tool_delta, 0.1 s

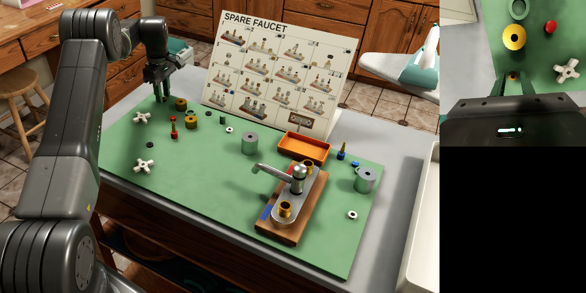R -186 683 1027, 0 100 0, -49 0 -87, 32. Base. Camera 715, 0 66 75, 100 0 0

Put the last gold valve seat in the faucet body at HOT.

R500500503500500500500 B500500500
